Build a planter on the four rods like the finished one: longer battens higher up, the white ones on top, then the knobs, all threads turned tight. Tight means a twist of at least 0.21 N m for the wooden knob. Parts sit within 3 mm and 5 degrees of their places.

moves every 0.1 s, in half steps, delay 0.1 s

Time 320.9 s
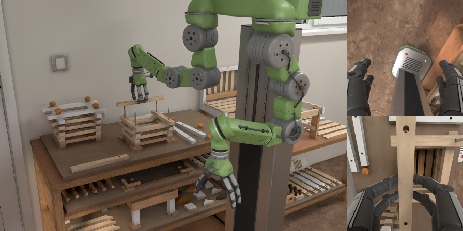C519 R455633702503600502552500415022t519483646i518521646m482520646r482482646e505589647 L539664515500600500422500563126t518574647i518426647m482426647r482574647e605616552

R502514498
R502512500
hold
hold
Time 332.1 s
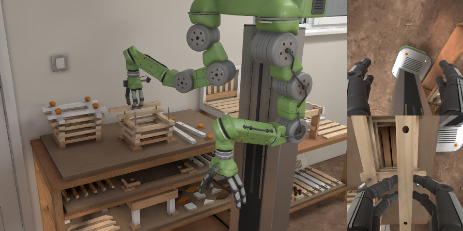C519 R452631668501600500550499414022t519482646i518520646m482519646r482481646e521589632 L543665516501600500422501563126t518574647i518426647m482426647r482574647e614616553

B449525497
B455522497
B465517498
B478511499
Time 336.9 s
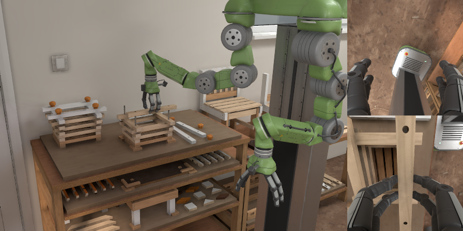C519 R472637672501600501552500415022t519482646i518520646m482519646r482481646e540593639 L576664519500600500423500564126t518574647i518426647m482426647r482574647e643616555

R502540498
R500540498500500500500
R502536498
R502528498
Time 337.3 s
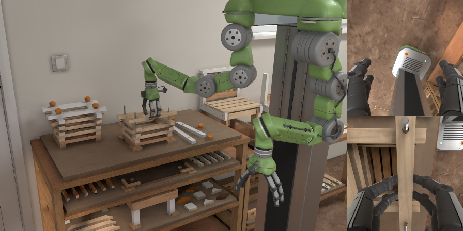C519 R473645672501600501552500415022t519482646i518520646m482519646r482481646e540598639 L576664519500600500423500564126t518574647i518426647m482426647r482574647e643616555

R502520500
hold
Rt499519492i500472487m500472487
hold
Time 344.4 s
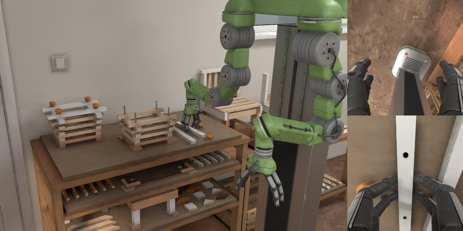C519 R526682722500600500420500440025t518481647i518522647m482520647r482479647e556614651 L576664519500600500423500564126t518574647i518426647m482426647r482574647e643616555

Rt500515494i500479492m500478491r500521492
Rt500521490i500471486m500469485r500528486
R500496498m500471487
R498478498
R496456496500502500500i500473488
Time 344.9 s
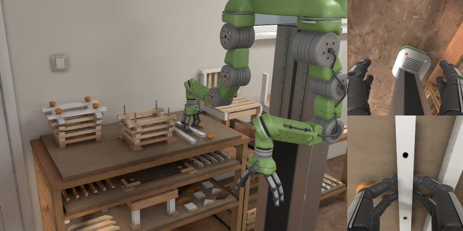C519 R526682722500600500420500440022t518482646i518520646m482519646r482481646e556614651 L576664519500600500423500564126t518574647i518426647m482426647r482574647e643616555

R484432487r500527488
R469416477500502500500
R455414468500504500500
R447420462498506500500
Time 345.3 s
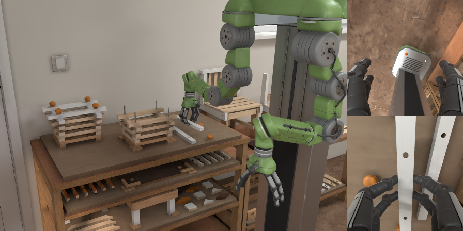C519 R522669720500600501419500441022t518482646i518520646m482519646r482481646e556611650 L576664519500600500423500564126t518574647i518426647m482426647r482574647e643616555

R443424460498506500500
R441424460498506500500
R441424460498506500500
R443424460500506500500
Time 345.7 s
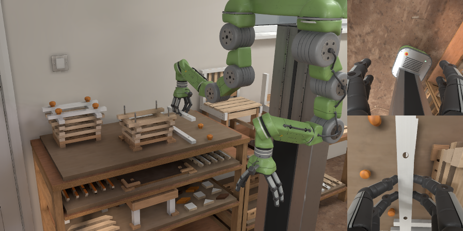C519 R510652711500600500417500445022t518482646i518520646m482519646r482481646e552607649 L576664519500600500423500564126t518574647i518426647m482426647r482574647e643616555

R442424458500506500500
R445428460498506500500
R455442468498504500500
R469458477
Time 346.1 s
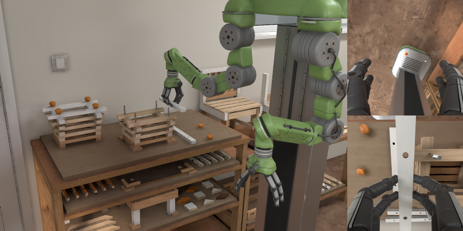C519 R499638704500600501414500448022t518482646i518520646m482519646r482481646e546599649 L576664519500600500423500564126t518574647i518426647m482426647r482574647e643616555

R486476489500502500500
hold
hold
hold
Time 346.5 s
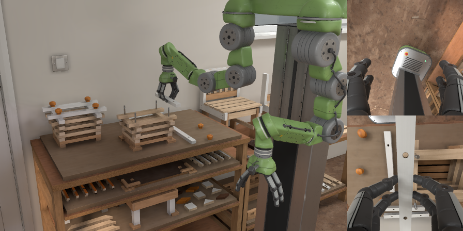C519 R493631700500600500413501450022t518482646i518520646m482519646r482481646e544595649 L576664519500600500423500564126t518574647i518426647m482426647r482574647e643616555

hold
hold
R504500498
Re508466494
hold
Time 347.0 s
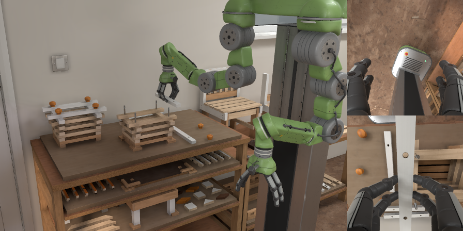C519 R493631700500600500413500450022t518482646i518520646m482519646r482481646e544595649 L576664519500600500423500564126t518574647i518426647m482426647r482574647e643616555

hold
R490498494500498500500
R478500491
R474502489500498500500
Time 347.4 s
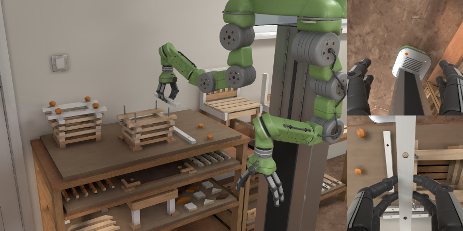C519 R492631700500600500414500450022t518482646i518520646m482519646r482481646e544595649 L576664519500600500423500564126t518574647i518426647m482426647r482574647e643616555

R474502491500496500500
R482502493
R492500494
R498504496500500502500
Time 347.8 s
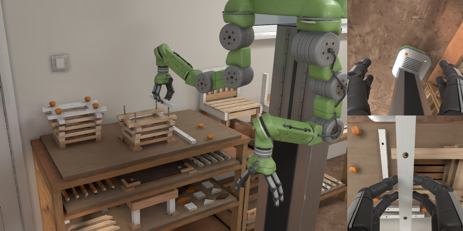C519 R487632698501600500415501448022t518482646i518520646m482519646r482481646e541595650 L576664519500600500423500564126t518574647i518426647m482426647r482574647e643616555

R502508498
R502512500
R502512498
R502512498
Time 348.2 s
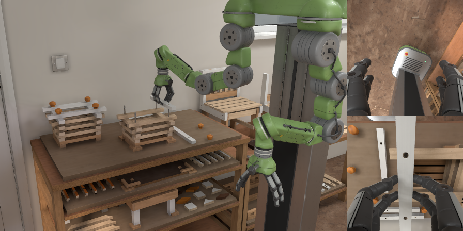C519 R486634698500600500415500448022t518482646i518520646m482519646r482481646e541597650 L576664519500600500423500564126t518574647i518426647m482426647r482574647e643616555

R502510498
R502506500
hold
hold
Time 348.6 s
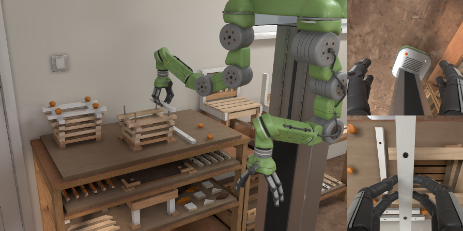C519 R486637698500600500415500448022t518482646i518520646m482519646r482481646e541599649 L576664519500600500423500564126t518574647i518426647m482426647r482574647e643616555

hold
R502512498t500519492i500472487r500527487
R502526498
R502534498
R502534498
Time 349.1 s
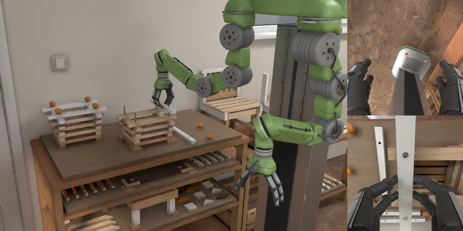C519 R486640698500600500415500448022t518482646i518520646m482519646r482481646e541601649 L576664519500600500423500564126t518574647i518426647m482426647r482574647e643616555

R502528498
R502518498
R502508498
hold
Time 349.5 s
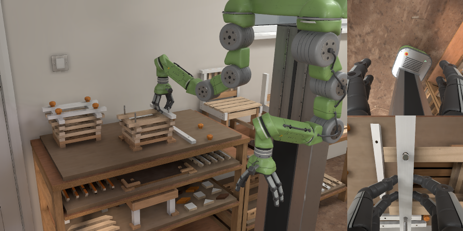C519 R486646698500600500415500448022t518482646i518520646m482519646r482481646e542605649 L576664519500600500423500564126t518574647i518426647m482426647r482574647e643616555

hold
Rt500510497i500485495m500485495r500514495
Rt500499500i500499500m500499500r500501500
Ri500501500m500501500r500499500
Rt500499500i500501500m500501500r500499500
Rt500499500i500502500m500502500r500499500
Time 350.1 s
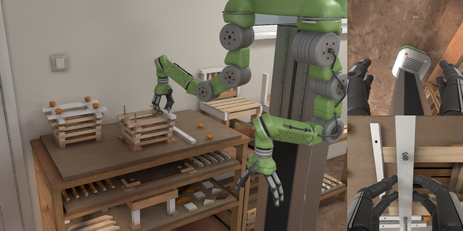C519 R486646698500600500415500448026t518480646i518522646m482521646r482479646e542605649 L576664519500600500423500564126t518574647i518426647m482426647r482574647e643616555

Rt500498500i500502500m500502500r500498500
Rt500494500i500505500m500505500r500495500
hold
Ri500502500m500503500
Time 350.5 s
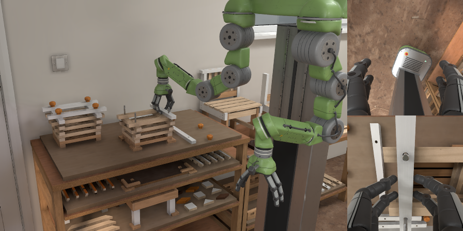C519 R486646698500600500415500448033t518476647i518525646m482524646r482476646e542605648 L576664519500600500423500564126t518574647i518426647m482426647r482574647e643616555

hold
R502486500500498500500
R504464502500496500500
R506450506500490500500
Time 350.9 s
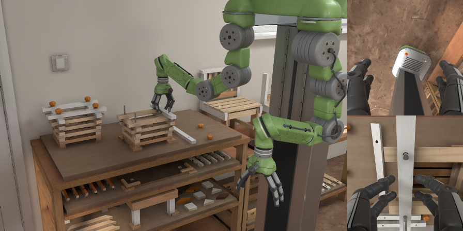C519 R486644698500600500415500447037t518474647i518526646m482526646r482474646e542605649 L576664519500600500423500564126t518574647i518426647m482426647r482574647e643616555

R508450510500482500500
R511460514502472500500
R513472518502466500500
R515480519502462500500
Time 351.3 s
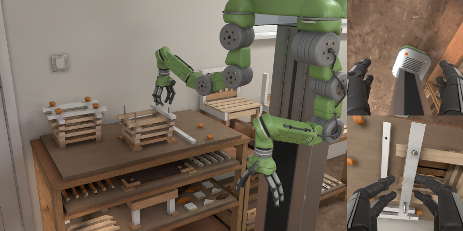C519 R488635700500600501425500434037t518474647i518526646m482526646r482474646e541598650 L576664519500600500423500564126t518574647i518426647m482426647r482574647e643616555

R515486521502462500500
R515488521502462500500
R515490521502462502500
R515492519502462502500
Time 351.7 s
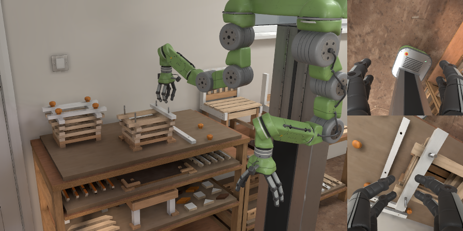C519 R491632705499600502447501415037t518474647i518526646m482526646r482474646e542595652 L576664519500600500423500564126t518574647i518426647m482426647r482574647e643616555

R515492519502462500500
R513492518502468500500
R509494514502474500500
R506494508502484500500
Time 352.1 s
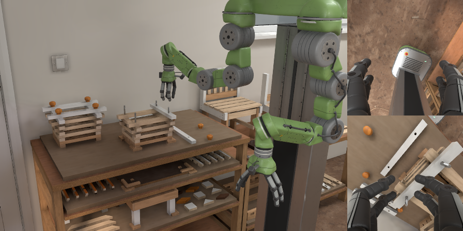C519 R493631710498600502470502404037t518474647i518526646m482526646r482474646e543593653 L576664519500600500423500564126t518574647i518426647m482426647r482574647e643616555

hold
hold
R502500498500500500500
hold
B501497500
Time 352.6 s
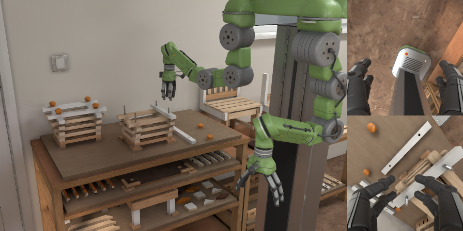C519 R494631711498600503475502403037t518474647i518526646m482526646r482474646e543592654 L576664519500600500423500564126t518574647i518426647m482426647r482574647e643616555

B504487500
B509473500
B513461500
B515455500
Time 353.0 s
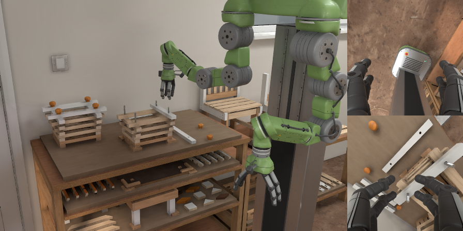C519 R491629713498600503475503403037t518474647i518526646m482526646r482474646e539593657 L573665522499600501423499564126t518574647i518426647m482426647r482574647e638616558

B515455500
B513461499
B510472499
B505486500
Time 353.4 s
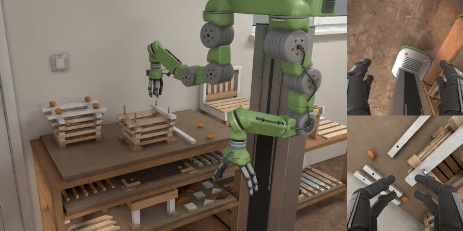C519 R473632729499600502475502403037t518474647i518526646m482526646r482474646e524593671 L556664537501600499423501564126t518574647i518426647m482426647r482574647e624616571

R516486487
hold
hold
hold
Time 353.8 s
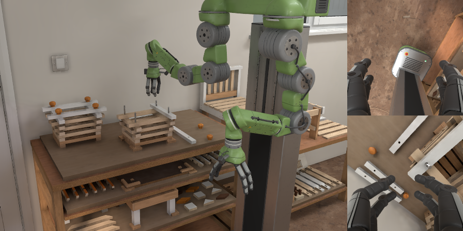C519 R472630729498600503475503403037t518474647i518526646m482526646r482474646e521592672 L554665538500600500423500564126t518574647i518426647m482426647r482574647e621616575

hold
hold
hold
hold
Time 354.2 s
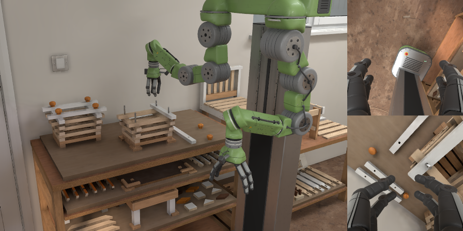C519 R472631730498600503475502403037t518474647i518526646m482526646r482474646e521592673 L554664539500600500423500564126t518574647i518426647m482426647r482574647e621616574

hold
R502506506500492500500
R495520522500484500500
R489534536502476500500
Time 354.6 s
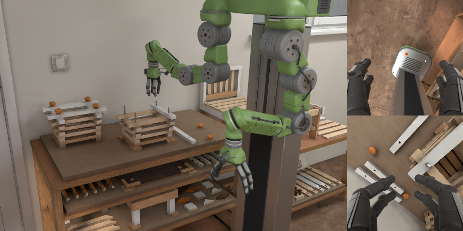C519 R472631730498600503477502403037t518474647i518526646m482526646r482474646e521593674 L554664538500600500423500564126t518574647i518426647m482426647r482574647e621616574

R488542544502470500500
R488548546502466500500
R488548546504466502500
R488548546504466502500 L502500498
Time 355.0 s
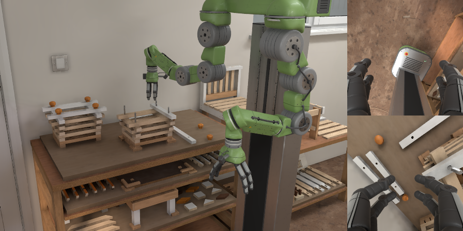C519 R469640740499600503498503400037t518474647i518526646m482526646r482474646e517594679 L554664538500600500423500564126t518574647i518426647m482426647r482574647e621616574

R490552546504466500500
R490556546504466500500
R488556546504464502500
R486556549504464502500
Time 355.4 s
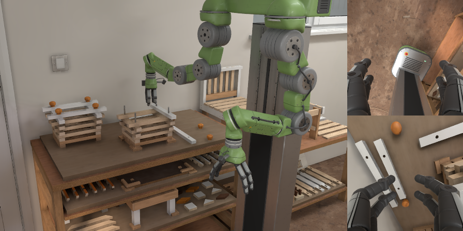C519 R466652750498600504524504403037t518474647i518526646m482526646r482474646e514595686 L554664538500600500423500564126t518574647i518426647m482426647r482574647e621616574

R488554546504468500500
R491544536504474500500
R495530524504480502500
R498514510
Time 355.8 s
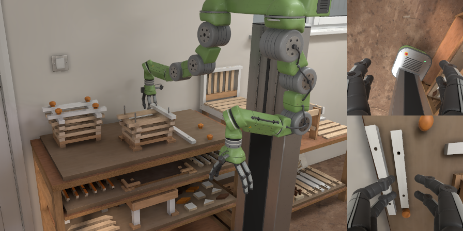C519 R463663759498600504544505410036t518474647i518526646m482526646r482474646e510592695 L554664538500600500423500564126t518574647i518426647m482426647r482574647e621616574

hold
hold
hold
hold
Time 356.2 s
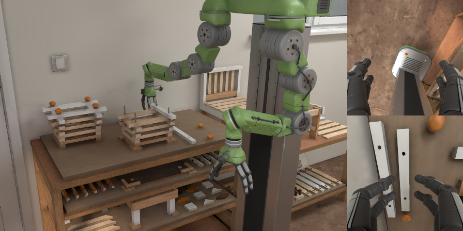C519 R463666761497600506550506413036t518474647i518526646m482526646r482474646e509592695 L554664538500600500423500564126t518574647i518426647m482426647r482574647e621616574

hold
R500498500
R500498500
hold
hold
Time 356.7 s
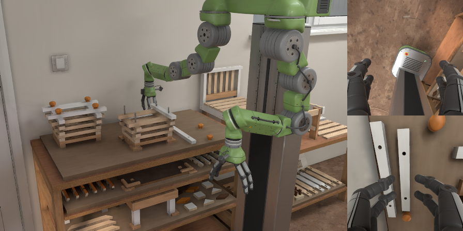C519 R462666762497600506550507413036t518474647i518526646m482526646r482474646e509591696 L554664538500600500423500564126t518574647i518426647m482426647r482574647e621616574

R500520502500498500500
R500544504
R500558504
R498562504
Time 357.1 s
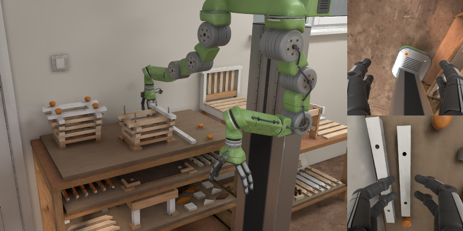C519 R462672762497600505550506414036t518474647i518526646m482526646r482474646e508591697 L554664538500600500423500564126t518574647i518426647m482426647r482574647e621616574

R498550502
R500530498
R502514496
hold
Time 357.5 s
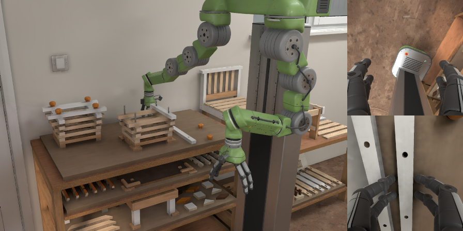C519 R462682763497600505550506414036t518474647i518526646m482526646r482474646e505588702 L554664539500600500423500564126t518574647i518426647m482426647r482574647e621616574

hold
hold
Rt500503500i500498500m500498500r500502500
Rt500505500i500496500m500495500r500504500
Rt500505500i500496500
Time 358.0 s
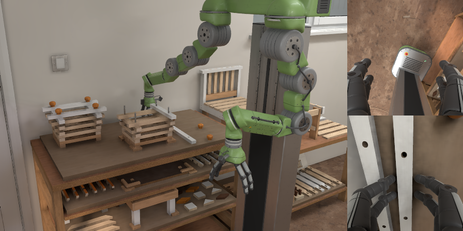C519 R462682763497600505550506414036t518474647i518526646m482526646r482474646e505588702 L554664538500600500423500564126t518574647i518426647m482426647r482574647e621616574

Rt500505500i500496500m500496500r500504500
Rt500505500i500496500m500496500r500504500
Rt500505500i500496500m500495500r500504500
Rt500499500i500501500m500501500r500504500
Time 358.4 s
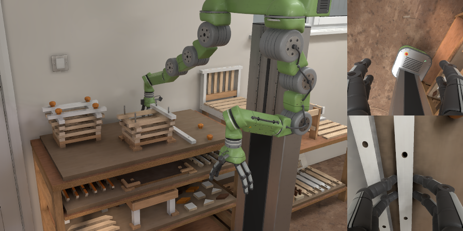C519 R462682763497600506550506414026t518480647i518522646m482522646r482479646e505588702 L554664538500600500423500564126t518574647i518426647m482426647r482574647e621616574

Rt500504498i500494498m500494498r500505498
Rt500513495i500483494m500483494r500516494
Rt500520491i500472488m500472488r500525488
R502492500t500521491i500471487m500470486r500528487
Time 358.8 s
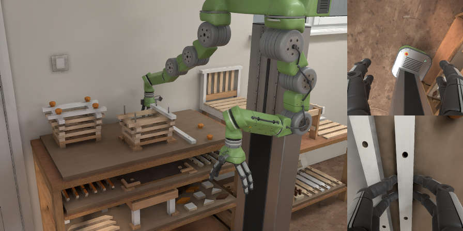C519 R462682763497600505550506414025t518481647i518522646m482521646r482480646e505588702 L554664538500600500423500564126t518574647i518426647m482426647r482574647e621616574

R502472498m500471487
R502448496i500471487r500527488
R501428482500508500500r500526488
R499416466500516500500
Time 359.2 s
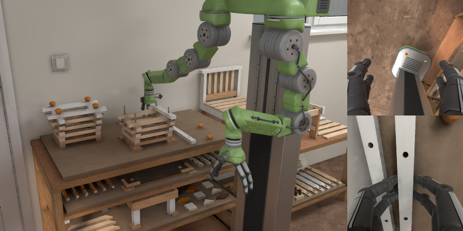C519 R462677763497600506550507414022t518482646i518520646m482520646r482482645e507590699 L554664539500600500423500564126t518574647i518426647m482426647r482574647e621616574

R496414446498526500500
R494414434498534500500
R491416428498538498500
R491418426496540498500
